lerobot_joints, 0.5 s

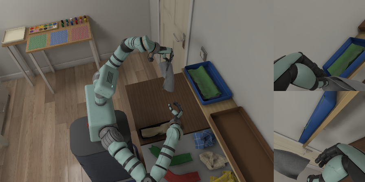R joints 50 76 -27 118 144 -30 75, 477 -118 1150, -22 96 17, 89 27 -37, 30, tips 13 18 105, 18 61 106, 3 61 106. L joints 137 44 -60 76 121 -128 104, 505 34 1369, 26 0 -96, -96 0 -26, 0, tips 13 -31 105, 18 -41 105, 7 -40 106. Torso joints 202. Base. Camera 181 -884 2262, 8 64 -76, 97 -22 -9
{"right_j1.pos": 50.1, "right_j2.pos": 76.3, "right_j3.pos": -27.2, "right_j4.pos": 118.2, "right_j5.pos": 143.9, "right_j6.pos": -30.3, "right_j7.pos": 74.5, "right_grip.pos": 37, "right_thumb_x.pos": 12.9, "right_thumb_y.pos": 18.3, "right_thumb_z.pos": 104.7, "right_index_x.pos": 17.7, "right_index_y.pos": 60.8, "right_index_z.pos": 105.7, "right_middle_x.pos": 3.3, "right_middle_y.pos": 60.8, "right_middle_z.pos": 105.6, "left_j1.pos": 137.4, "left_j2.pos": 43.9, "left_j3.pos": -59.8, "left_j4.pos": 75.7, "left_j5.pos": 121.1, "left_j6.pos": -127.9, "left_j7.pos": 104.2, "left_grip.pos": 0, "left_thumb_x.pos": 12.7, "left_thumb_y.pos": -30.8, "left_thumb_z.pos": 105.3, "left_index_x.pos": 17.9, "left_index_y.pos": -41.2, "left_index_z.pos": 105.2, "left_middle_x.pos": 6.5, "left_middle_y.pos": -40.4, "left_middle_z.pos": 106.2, "t1.pos": 202.3, "forward.pos": 0.0, "left.pos": 0.0, "turn_left.pos": 0.0}

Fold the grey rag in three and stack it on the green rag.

{"right_j1.pos": 40.9, "right_j2.pos": 62.7, "right_j3.pos": -20.4, "right_j4.pos": 118.6, "right_j5.pos": 143.8, "right_j6.pos": -32.4, "right_j7.pos": 84.1, "right_grip.pos": 38, "right_thumb_x.pos": 12.2, "right_thumb_y.pos": 18.7, "right_thumb_z.pos": 104.8, "right_index_x.pos": 17.7, "right_index_y.pos": 60.9, "right_index_z.pos": 105.7, "right_middle_x.pos": 3.3, "right_middle_y.pos": 60.9, "right_middle_z.pos": 105.6, "left_j1.pos": 137.3, "left_j2.pos": 43.9, "left_j3.pos": -59.8, "left_j4.pos": 75.8, "left_j5.pos": 121.1, "left_j6.pos": -127.9, "left_j7.pos": 104.2, "left_grip.pos": 0, "left_thumb_x.pos": 15.0, "left_thumb_y.pos": -55.4, "left_thumb_z.pos": 94.6, "left_index_x.pos": 15.9, "left_index_y.pos": -25.4, "left_index_z.pos": 97.6, "left_middle_x.pos": 4.5, "left_middle_y.pos": -32.5, "left_middle_z.pos": 101.7, "t1.pos": 202.7, "forward.pos": -0.1, "left.pos": 0.0, "turn_left.pos": 0.0}
